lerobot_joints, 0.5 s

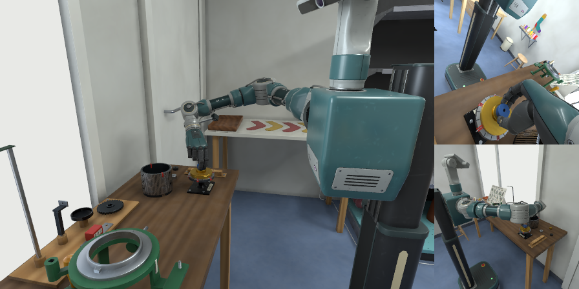R joints 102 65 -116 87 -45 83 76, 454 -288 102, -2 3 -100, -46 89 4, 22, tips 15 23 125, 24 61 125, 6 59 125, -10 43 56, -22 42 51. Torso joints 647. Base. Camera 236 613 469, 16 -94 -29, -99 -17 0
{"j1.pos": 102.0, "j2.pos": 64.9, "j3.pos": -115.7, "j4.pos": 87.1, "j5.pos": -45.1, "j6.pos": 83.3, "j7.pos": 75.5, "grip.pos": 23, "thumb_x.pos": 14.9, "thumb_y.pos": 23.2, "thumb_z.pos": 124.7, "index_x.pos": 23.5, "index_y.pos": 60.5, "index_z.pos": 125.2, "middle_x.pos": 6.1, "middle_y.pos": 59.3, "middle_z.pos": 125.5, "ring_x.pos": -9.9, "ring_y.pos": 43.0, "ring_z.pos": 55.8, "little_x.pos": -21.9, "little_y.pos": 41.7, "little_z.pos": 51.0, "t1.pos": 647.1, "forward.pos": 0.0, "left.pos": 0.0, "turn_left.pos": 0.0}

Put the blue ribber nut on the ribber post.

{"j1.pos": 106.0, "j2.pos": 83.5, "j3.pos": -117.0, "j4.pos": 108.4, "j5.pos": -64.4, "j6.pos": 47.9, "j7.pos": 134.1, "grip.pos": 7, "thumb_x.pos": 17.2, "thumb_y.pos": 52.2, "thumb_z.pos": 115.7, "index_x.pos": 21.4, "index_y.pos": 46.6, "index_z.pos": 120.2, "middle_x.pos": 5.3, "middle_y.pos": 48.3, "middle_z.pos": 120.5, "ring_x.pos": -10.1, "ring_y.pos": 43.3, "ring_z.pos": 55.6, "little_x.pos": -21.2, "little_y.pos": 40.9, "little_z.pos": 51.9, "t1.pos": 646.9, "forward.pos": 0.1, "left.pos": 0.1, "turn_left.pos": 0.0}
